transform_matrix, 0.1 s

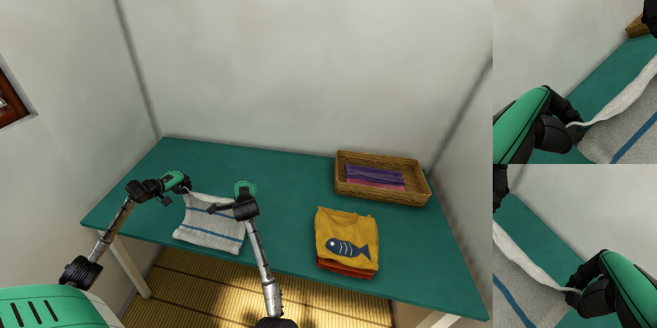R 743 -109 971, 38 14 -91, 85 33 41, 0, tips 15 39 123, 22 54 126, 4 54 125, -13 48 122, -28 51 109. L 737 118 963, 41 -11 -91, -88 24 -42, 0, tips 15 -40 123, 21 -54 125, 4 -53 125, -12 -48 122, -28 -50 110. Base. Camera 146 -350 1651, 74 26 -62, 31 -95 -4
right matrix: -0.362 0.850 0.383 0.743 0.932 0.333 0.143 -0.109 -0.006 0.409 -0.913 0.971; gripper: 0.000; thumb: 0.015 0.039 0.123; index: 0.022 0.054 0.126; middle: 0.004 0.054 0.125; ring: -0.013 0.048 0.122; little: -0.028 0.051 0.109
left matrix: -0.263 -0.876 0.406 0.737 -0.965 0.239 -0.108 0.118 -0.002 -0.420 -0.908 0.963; gripper: 0.000; thumb: 0.015 -0.040 0.123; index: 0.021 -0.054 0.125; middle: 0.004 -0.053 0.125; ring: -0.012 -0.048 0.122; little: -0.028 -0.050 0.110
base: 0.000 0.000 0.000

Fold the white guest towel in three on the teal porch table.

right matrix: -0.362 0.855 0.372 0.754 0.932 0.335 0.138 -0.109 -0.006 0.396 -0.918 0.960; thumb: 0.017 0.054 0.118; index: 0.021 0.044 0.122; middle: 0.005 0.050 0.123
left matrix: -0.258 -0.881 0.396 0.748 -0.966 0.237 -0.101 0.119 -0.005 -0.409 -0.913 0.953; thumb: 0.016 -0.054 0.118; index: 0.021 -0.045 0.122; middle: 0.004 -0.049 0.123; ring: -0.012 -0.049 0.122; little: -0.028 -0.051 0.110
